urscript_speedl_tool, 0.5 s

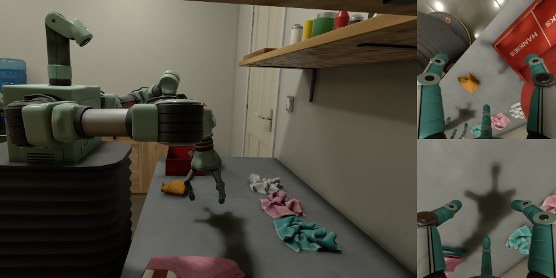R 21 350 848, 17 98 2, 98 -17 4, 100, tips 0 -58 147, 50 29 147, -50 29 146. L -165 244 1229, 0 100 0, 17 0 99, 142, tips 0 82 147, 71 -41 147, -71 -41 147. Base. Camera 443, 1 20 98, 100 -4 0

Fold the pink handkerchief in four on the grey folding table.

speedl(in_tool([0.007, -0.003, -0.003, 0.00, -0.01, 0.00]), a=5) # right
rq_move(75) # right
set_thumb([0.000, 0.000, 0.000]) # right
set_index([0.000, 0.000, 0.000]) # right
set_middle([0.000, 0.000, 0.000]) # right
speedl(in_tool([0.005, 0.007, 0.002, 0.00, 0.00, 0.00]), a=5) # left
rq_move(0) # left
set_thumb([0.000, 0.000, 0.000]) # left
set_index([0.000, 0.000, 0.000]) # left
set_middle([0.000, 0.000, 0.000]) # left
set_base([0.016, -0.026, 0.000])
